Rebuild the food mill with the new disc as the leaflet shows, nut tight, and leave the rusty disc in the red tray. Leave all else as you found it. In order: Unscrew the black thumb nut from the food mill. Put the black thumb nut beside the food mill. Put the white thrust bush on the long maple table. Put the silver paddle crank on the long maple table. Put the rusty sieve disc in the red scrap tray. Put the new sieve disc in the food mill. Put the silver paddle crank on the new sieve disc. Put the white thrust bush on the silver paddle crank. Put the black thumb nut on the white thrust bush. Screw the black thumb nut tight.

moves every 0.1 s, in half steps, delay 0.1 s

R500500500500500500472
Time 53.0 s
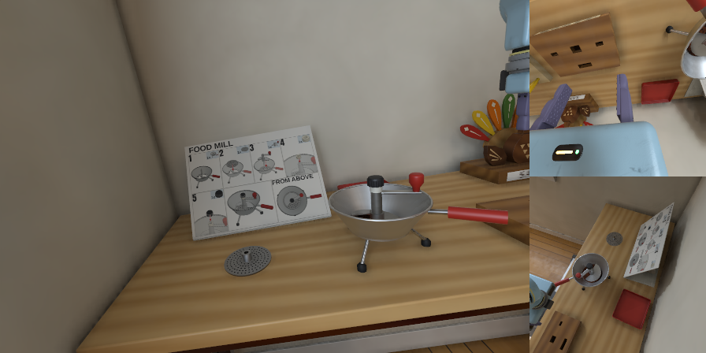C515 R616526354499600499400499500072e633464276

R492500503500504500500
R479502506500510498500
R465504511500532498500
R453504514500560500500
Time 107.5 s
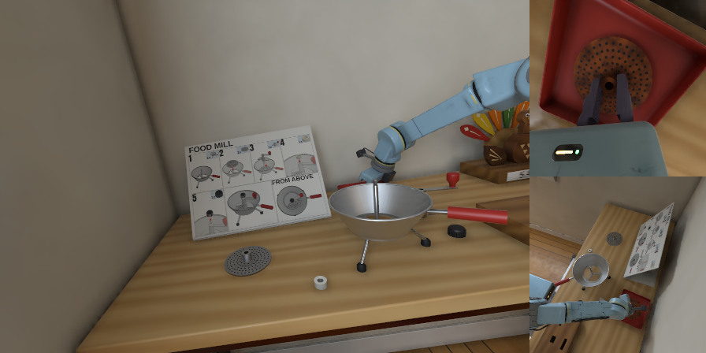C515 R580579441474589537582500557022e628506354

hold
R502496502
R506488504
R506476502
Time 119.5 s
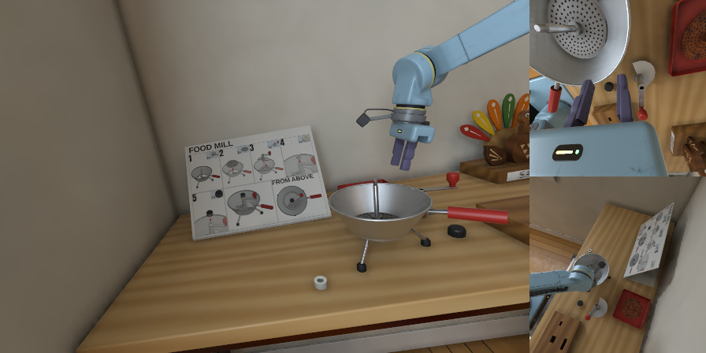C515 R576544385478597502508500600035e632476319

R577552546496512474500
R565548539498512478500
R550544532497510482500
R533532519499504488500
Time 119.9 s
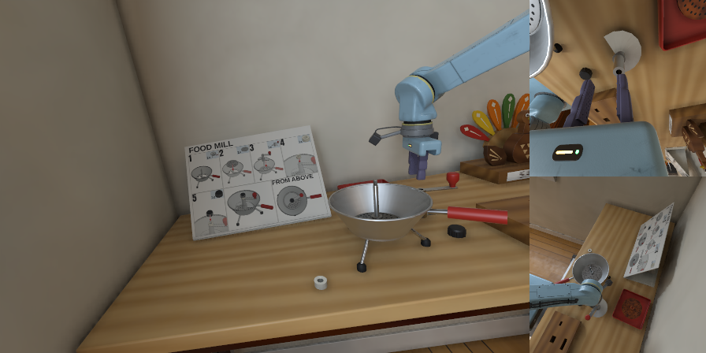C515 R591555395496600501517500599035e633480327

R519522510500502494500
R510512505
hold
hold
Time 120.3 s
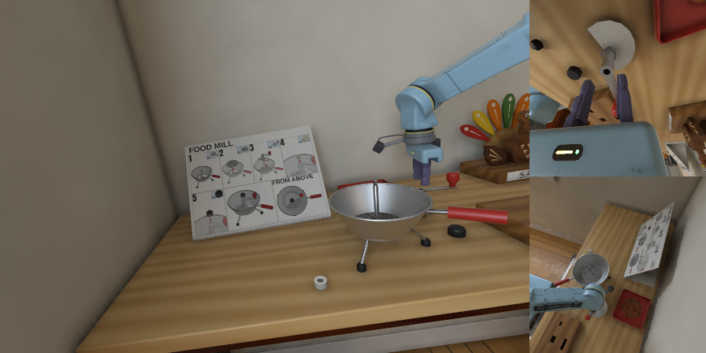C515 R595559397500600500519500598035e632482330

R498498498
hold
hold
hold
R500514500
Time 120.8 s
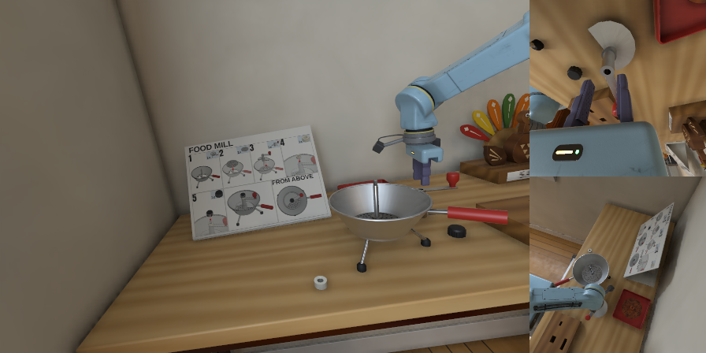C515 R595559397500600500518500598035e632482330

R498530498
R498542498
R498542498
R498532496
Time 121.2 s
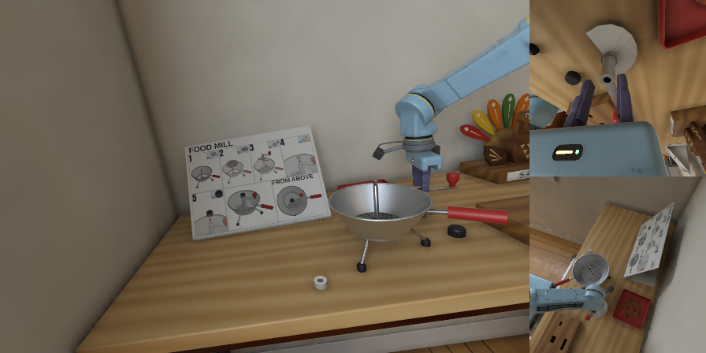C515 R594564397500600500519500598035e632483331

R498520494
R500508496
hold
hold
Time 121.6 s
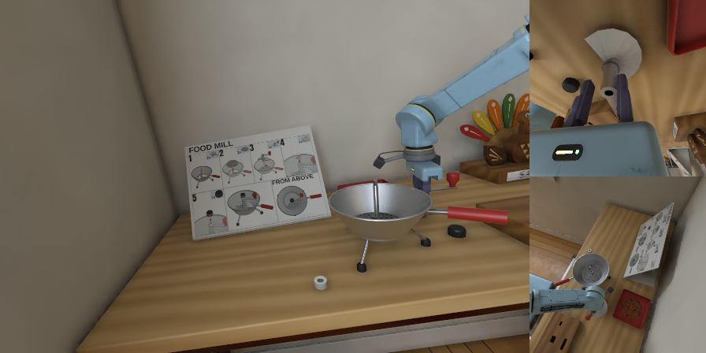C515 R594569396500600501518499598035e632484332

R500500498498500500477
hold
hold
hold
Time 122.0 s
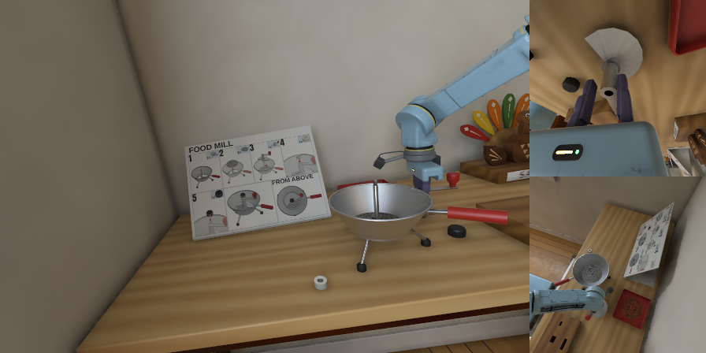C515 R594569396500600500519500598026e632484333

hold
hold
hold
hold
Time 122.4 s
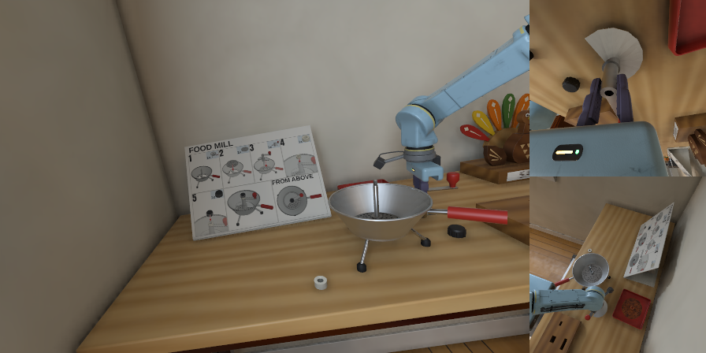C515 R594569396500600500519500598021e632484333

R500486502
R500470502
R500450500
R498434498e504486480
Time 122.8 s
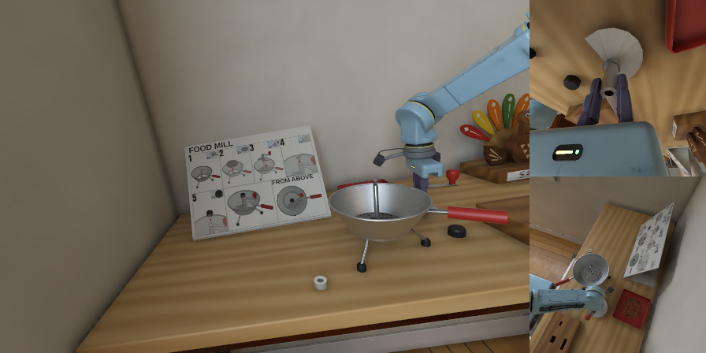C515 R594566396500600500518500598021e632484332

R496424496e502486478
R491422493500504498500e496484476
R471424482500508498500
R454424470500510500500
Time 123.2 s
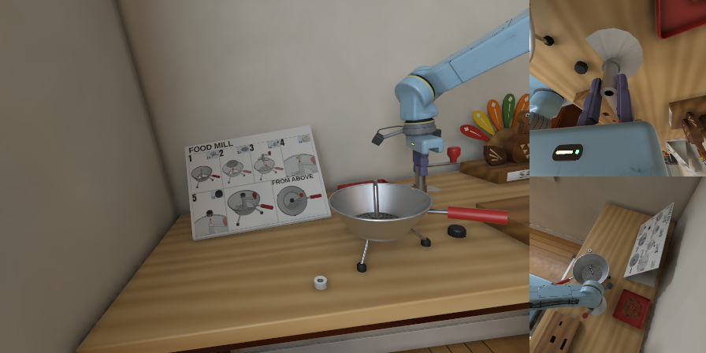C515 R593551395500600500520500598021e632480327

R439432461500510500500
R433440457500512500500
R428446452500512500500
R428452450500512500500
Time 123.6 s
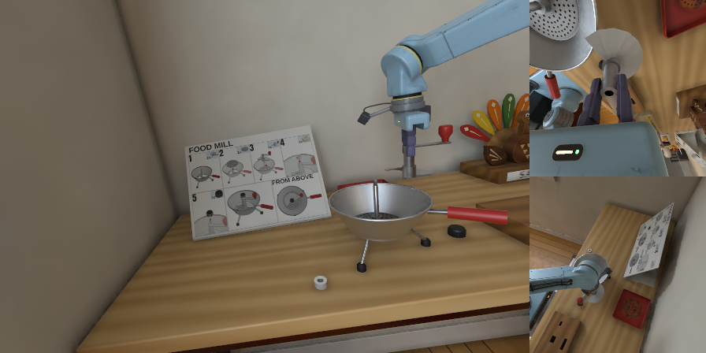C515 R581536387500600500528500596021e626477320

R424460452500512500500
R424466450500512500500
R431478454500510500500
R445490462500506500500
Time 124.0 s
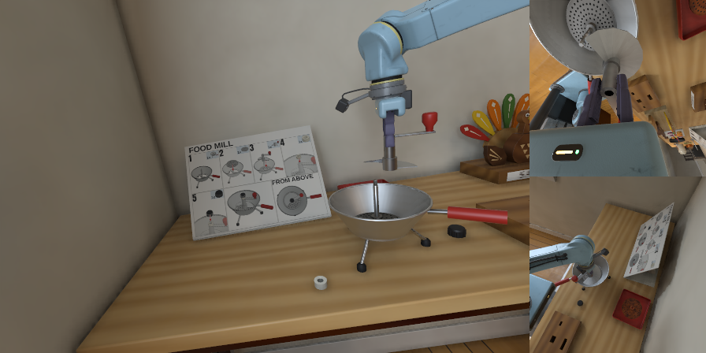C515 R564527376500600500536500593021e619475316

R464502475500504500500
R481512488
R492510495e504504506
hold
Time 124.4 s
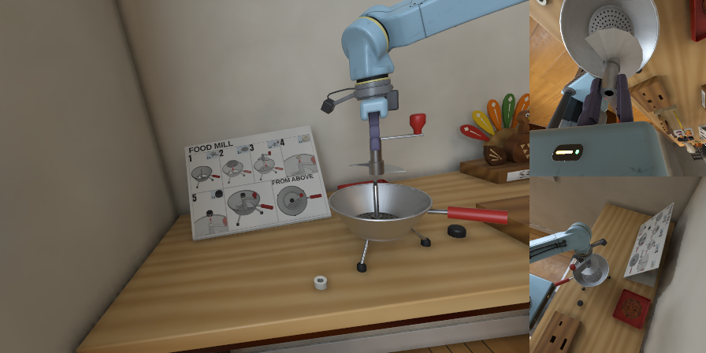C515 R556527370501600500540500592021e615476315

hold
hold
hold
R500510500
R498524498
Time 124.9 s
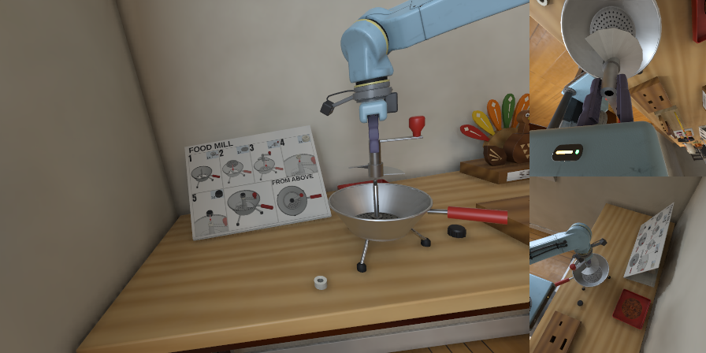C515 R556527370500600500540500592021e616476315

R498532498
R498530498
R500526500
R500522500
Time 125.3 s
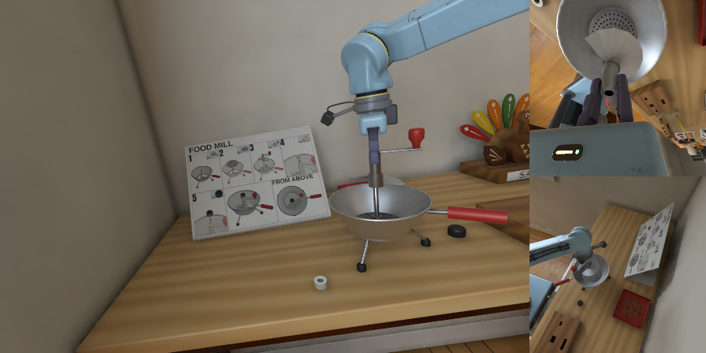C515 R555534370501600500540500592021e616476316

R500522500
R500526500
R500538498
R500548498
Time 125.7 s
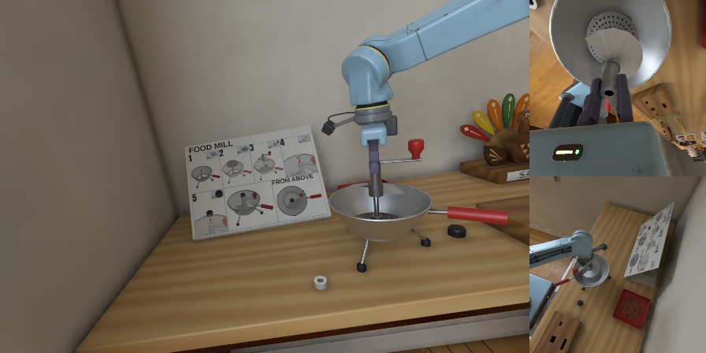C515 R555539370501600500540499592021e615477317

R500550498
R500546498
R500534498
R500526496
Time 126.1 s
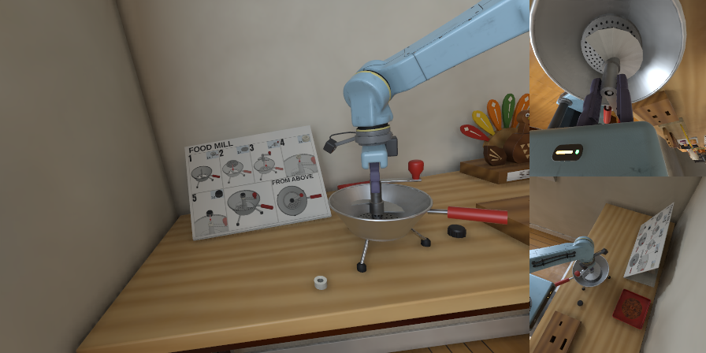C515 R555550370501600500540499592021e615478319

R498522496
R498518498
R500510498
hold
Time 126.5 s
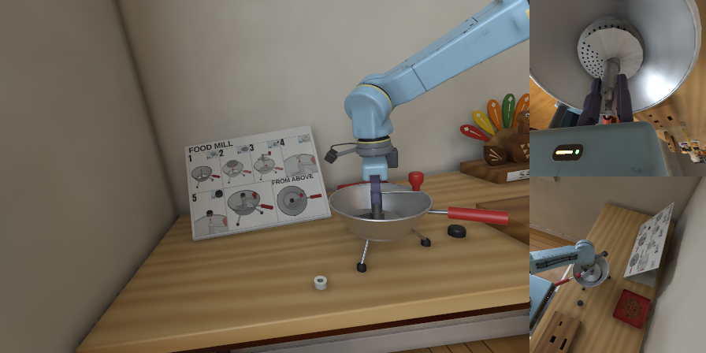C515 R555555370501600500540500592021e614479320

R500504496500500500500
hold
hold
R500504498500500500515
hold
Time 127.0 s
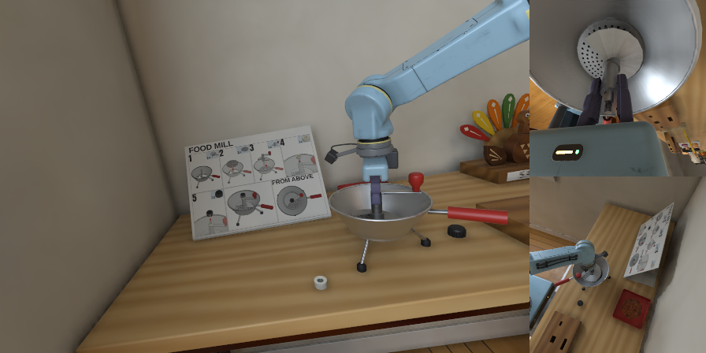C515 R555555370500600500540500592021e614479320

hold
R498502496
R498500498
R500494500
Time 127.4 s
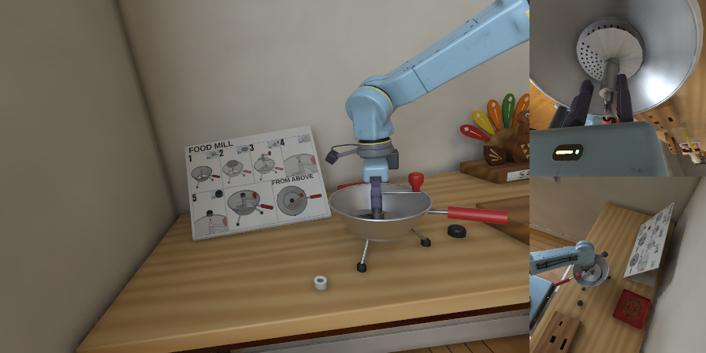C515 R556555370500600500540500592036e615479320

R502484504
R502468504
R500454502
R500442500
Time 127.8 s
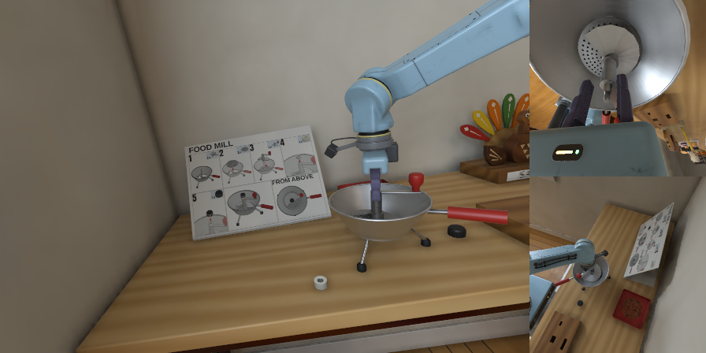C515 R556550371500600500540500592036e615478319

R498436498500498500500e507494491
R487446491500490500500
R471466484500482500500
R446486472500466500500
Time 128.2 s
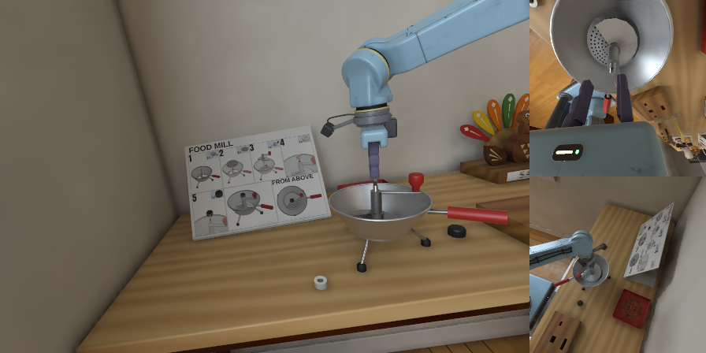C515 R554538369500600500535500594036e616477317

R431504462500452498500
R423522458500444498500
R421536456500440500500
R423546458500438500500
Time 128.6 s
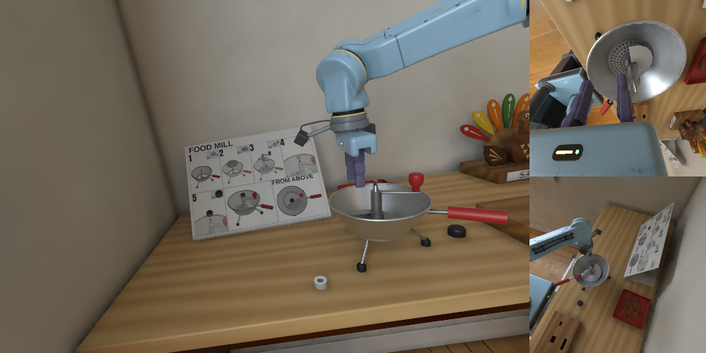C515 R539540361500600500498500600036e609479319

R427552458500440500500
R431558460500440500500e458534529
R433566463500438500500
R442572469500440500500
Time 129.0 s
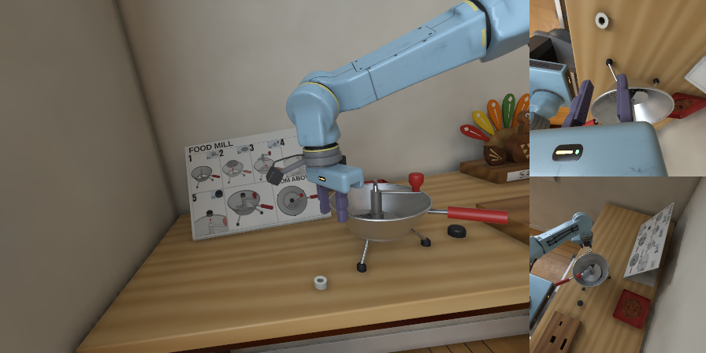C515 R523552352500600500453500588036e599486324

R450576470500442500500
R466574479500450500500
R479564488500460500500
R491546493500476500500
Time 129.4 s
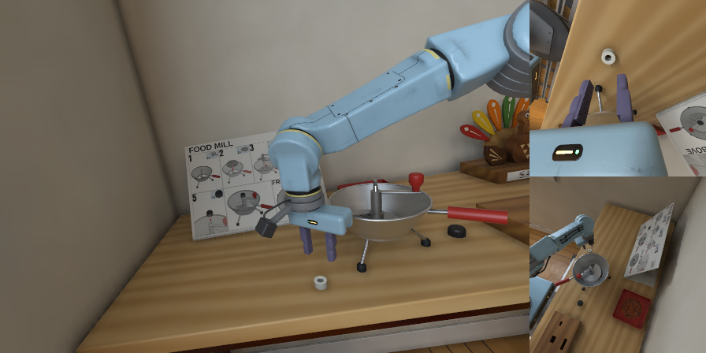C515 R514568346500600500422500562036e590494329

R496528498500490500500
R500512498
R500504500
hold
